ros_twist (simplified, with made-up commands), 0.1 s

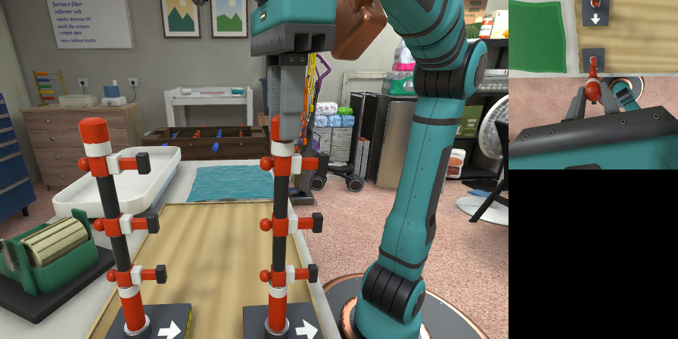R 479 226 358, 0 0 -100, 6 -100 0, 27. Camera 572 512 417, -19 -92 -35, -98 20 -1

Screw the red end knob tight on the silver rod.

twist: {linear: {x: 0.000, y: 0.000, z: 0.000}, angular: {x: 0.00, y: 0.00, z: -1.86}}
gripper: {position: 0.000}
